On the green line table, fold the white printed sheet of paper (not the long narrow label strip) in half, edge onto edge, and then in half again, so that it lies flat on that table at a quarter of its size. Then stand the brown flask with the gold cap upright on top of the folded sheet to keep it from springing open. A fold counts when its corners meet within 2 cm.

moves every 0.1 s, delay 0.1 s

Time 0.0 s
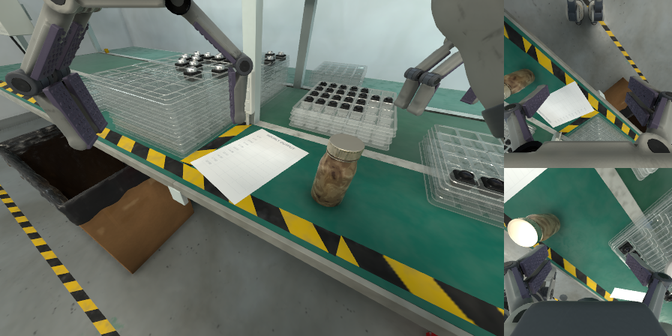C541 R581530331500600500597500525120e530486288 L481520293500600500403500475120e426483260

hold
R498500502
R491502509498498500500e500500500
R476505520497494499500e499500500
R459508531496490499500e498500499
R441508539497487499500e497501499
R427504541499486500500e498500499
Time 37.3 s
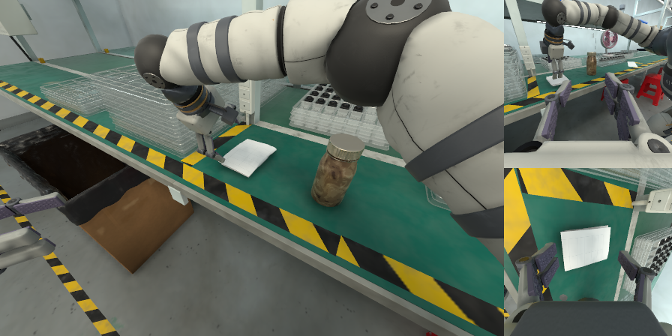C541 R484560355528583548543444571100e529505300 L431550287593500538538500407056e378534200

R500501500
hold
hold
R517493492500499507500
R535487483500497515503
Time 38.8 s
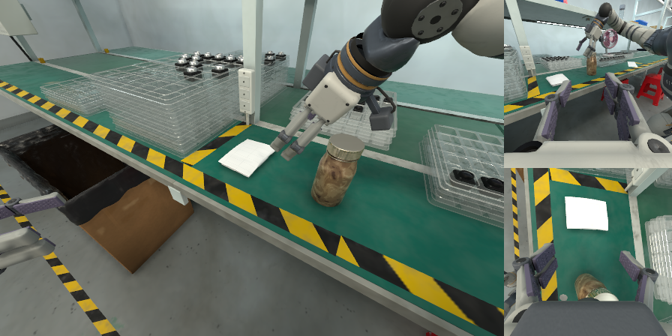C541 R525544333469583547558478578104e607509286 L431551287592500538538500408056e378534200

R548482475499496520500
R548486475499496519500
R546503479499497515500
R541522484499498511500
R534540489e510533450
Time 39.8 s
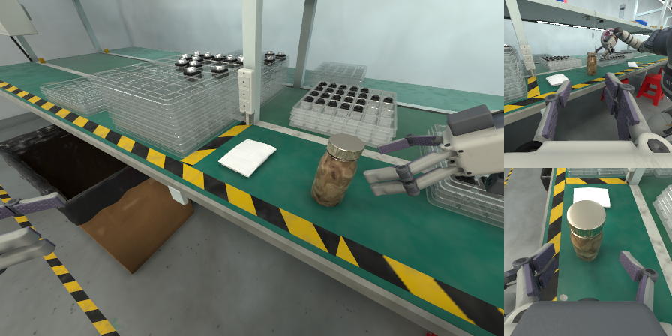C541 R559552319438566542556500583104e629540242 L431550287592500538538500408056e378534199

hold
R488508507
R476516515
R469521519
R471519519
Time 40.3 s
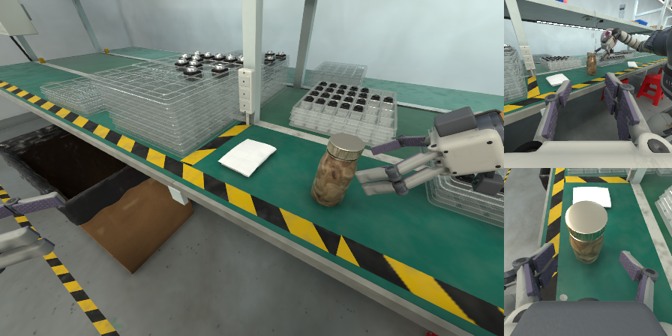C541 R555555321439567542556500583104e629538246 L431550287592500538538500408056e378534199

R475516515
R480513513
R488508508
hold
R499500500
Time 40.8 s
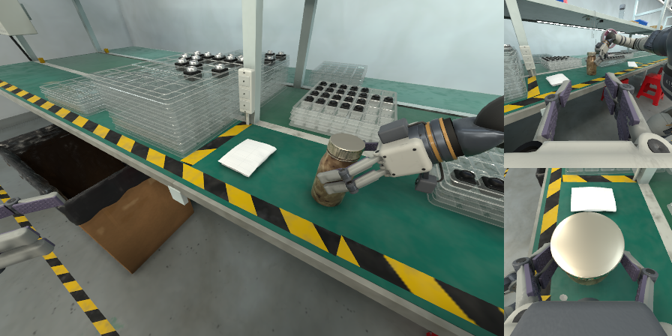C541 R544562328439567542556500583104e627534257 L431550287592500538538500408056e378534199

R500500499500500500460
R500500500500500500460
R500500500500500500460
hold
hold
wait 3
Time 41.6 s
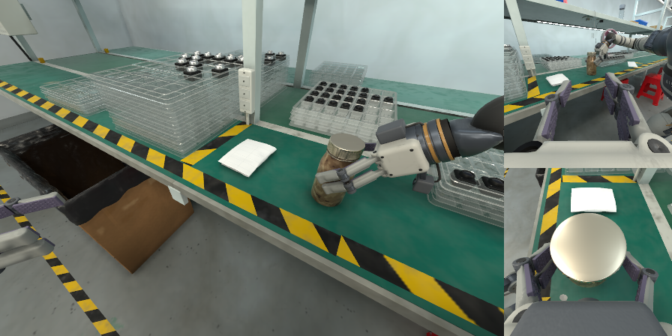C541 R544562328439567542556500583104e627534257 L431550287592500538538500408056e378534199

hold
R500500500500500500460
R500501500500500500464
hold
hold
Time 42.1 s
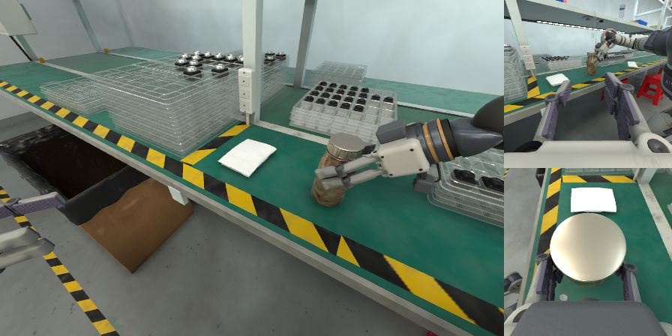C541 R544562328439567542557500582070e627534257 L431550287592500538538500408056e378534199

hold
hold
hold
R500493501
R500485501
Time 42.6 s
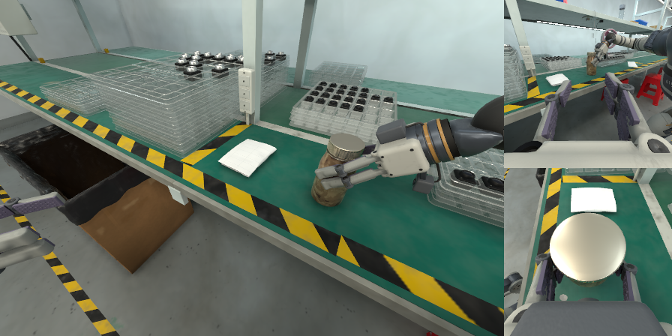C541 R544562328439567542557500582070e627534257 L431550287592500538538500408056e378534199

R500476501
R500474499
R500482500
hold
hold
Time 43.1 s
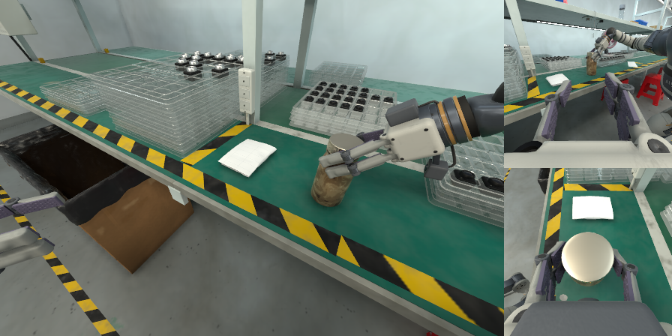C541 R544553328439567542557500582071e627532259 L431550287592500538538500408056e378534199

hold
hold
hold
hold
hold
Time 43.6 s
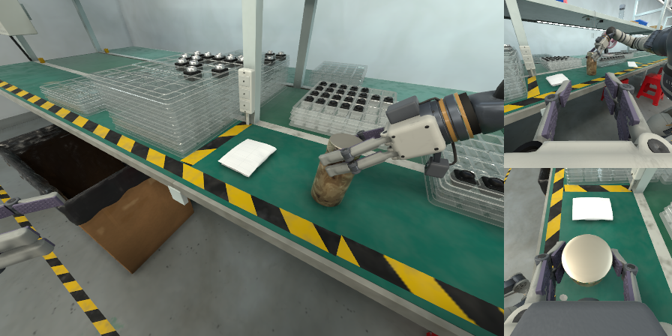C541 R544553328439567542557500582071e627532259 L431550287592500538538500408056e378534199

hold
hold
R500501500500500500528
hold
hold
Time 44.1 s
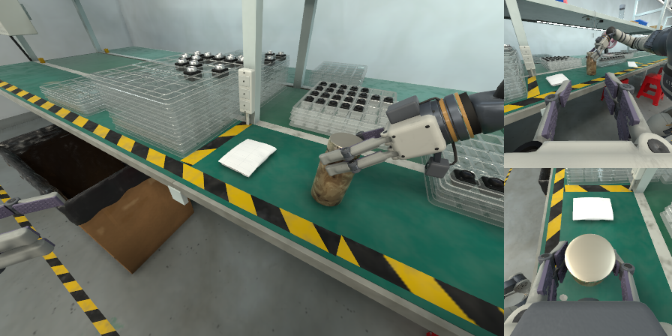C541 R544553328439567542557500583065e627532259 L431550287592500538538500408056e378534199

hold
hold
R500499500
R500502500
R500512501
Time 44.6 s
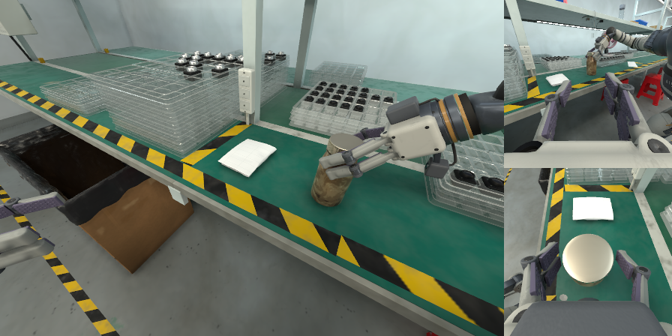C541 R544553328439567542556500583093e627532259 L431550287592500538538500408056e378534199

R499523501
R499529501
R499528500
R500518500
hold
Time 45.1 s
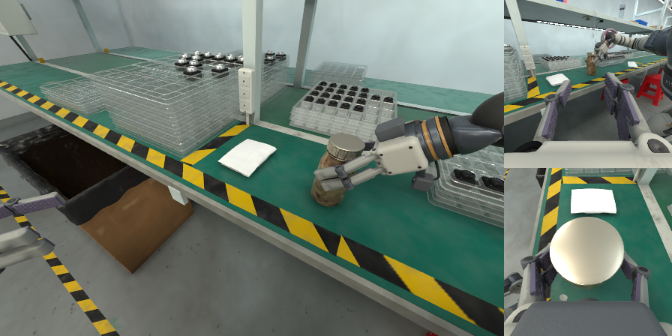C541 R543563329438567542556500583093e627533258 L431550287592500538538500408056e378534199

hold
R500500499500500500460
R500500500500500500460
R500500500500500500460
hold
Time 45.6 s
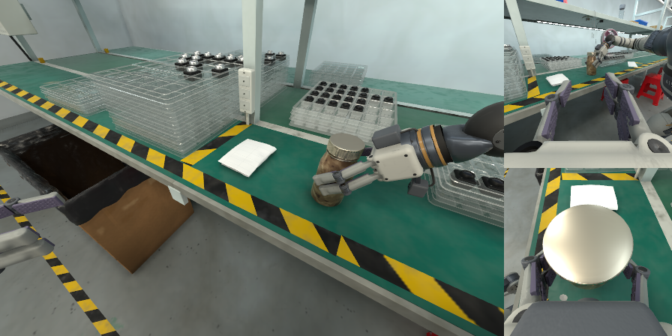C541 R544565328438567542556500583086e627534257 L431550287592500538538500408056e378534199

R500500500500500500460
R500500500500500500490
R500500500500500500490
R500500500501500499490
hold
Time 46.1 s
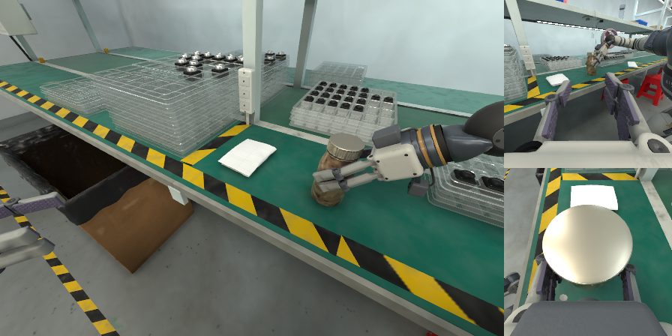C541 R544565328438567542556501583069e627534257 L431550287592500538538500408056e378534199

hold
R501500501500500500500
hold
hold
hold
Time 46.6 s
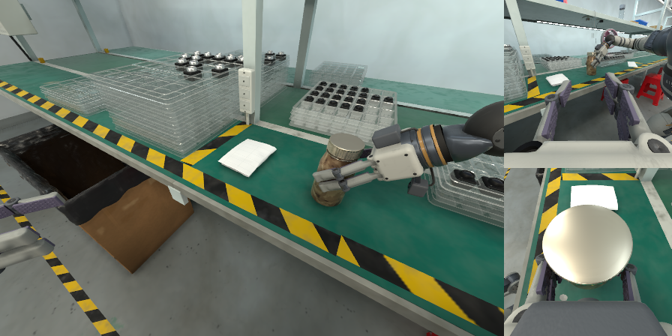C541 R544565328438567542556501583069e627534257 L431550287592500538538500408056e378534199

R500497500
R500494500
R500487500
R500483500
R500479500
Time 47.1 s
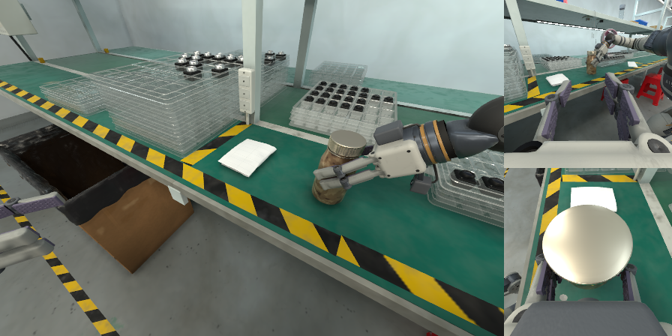C541 R544562328439567542556500583069e627533257 L431550287592500538538500408056e378534199

R500479500
R500485500 L500500500
hold
hold
R500499500
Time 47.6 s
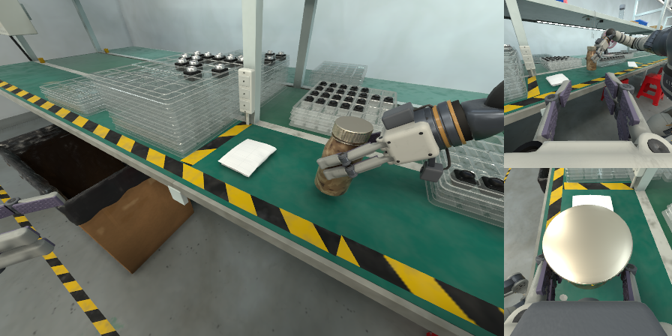C541 R544556328439567542556500583069e627532259 L431550287592500538538500408056e378534199

hold
R492498506500501500500
R477498519
R463498530500502500500
R457497535500502500500
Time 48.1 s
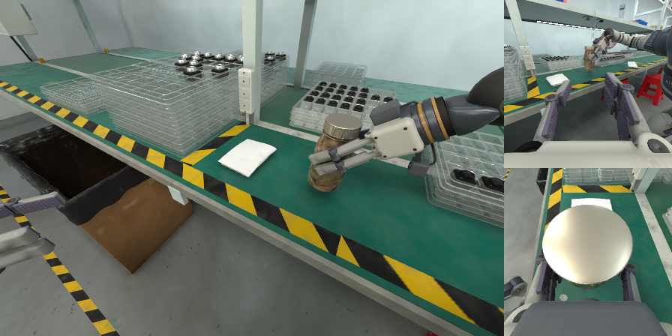C541 R538556333439567542557500582069e625530263 L431550287592500538538500408056e377534199

R456496534501503500500
R457496534501503500500
R457496534501503500500
R457495535
R457496535501503500500
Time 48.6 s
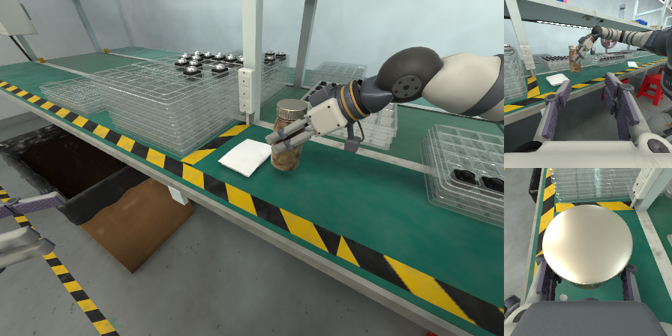C541 R518555349441567544560500580069e611520285 L431550287592500538538500408056e378534199

R458496534
R458498534501503500500
R460499533501503501500e455498527
R468507526
R482516514
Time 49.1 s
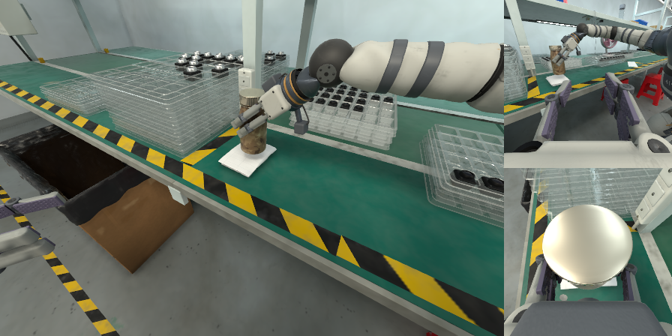C541 R498555365443567547563500578069e590515301 L431550287592500538538500408056e378534199

R494521505
R500517501
R501512500
R501510499
R501508499
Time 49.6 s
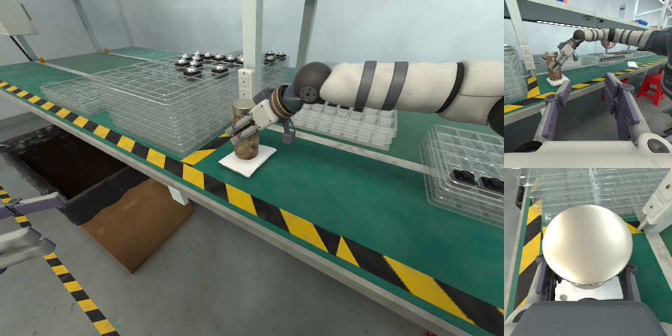C541 R495563368442566548564500577069e585519304 L431551287592500538538500408056e378534199

hold
hold
R500499500
hold
R500500500500500500536
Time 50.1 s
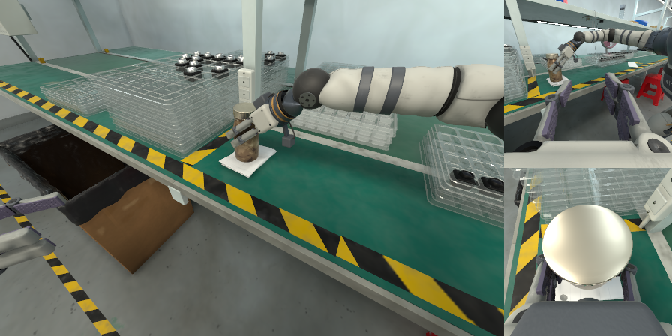C541 R495565368442567548564500577069e585520304 L431551287592500538538500408056e378534200

hold
hold
hold
hold
hold
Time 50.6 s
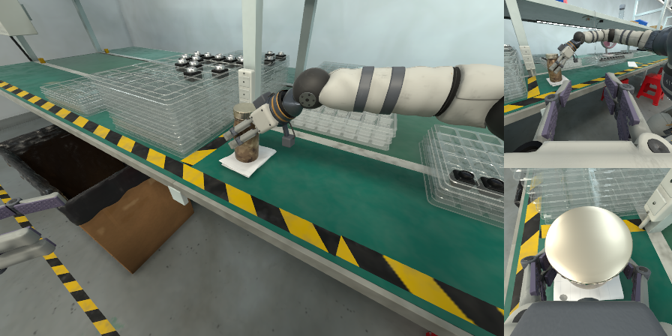C541 R495565368442566548564500577103e585520304 L431551287592500538538500408056e378534200

R502499498
R513491489
R527481478
R536474471e540494476
R537473469
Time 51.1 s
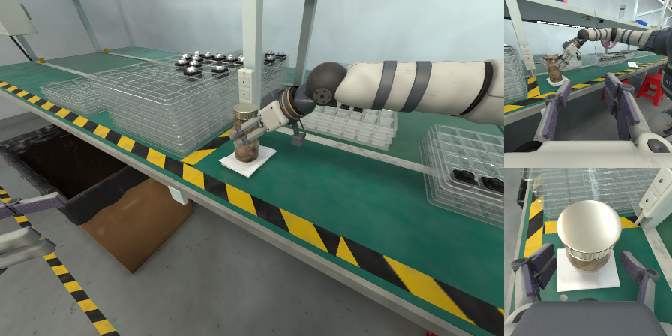C541 R501560363442566548564500577106e590518301 L431551287593500538538500407056e378534200

R537474469
R534476470
R524484479
hold
hold
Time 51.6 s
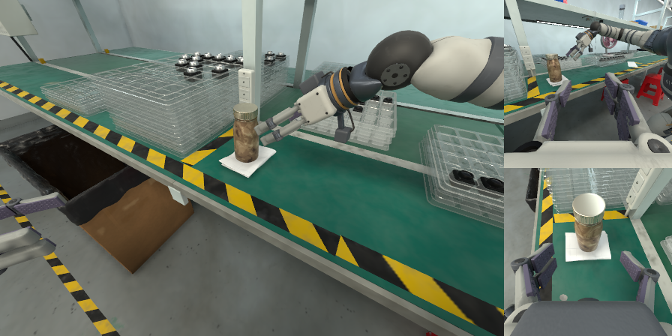C541 R516550350442566548564499577106e607517289 L431551287593500538538500407056e377534200

hold
hold
hold
hold
hold
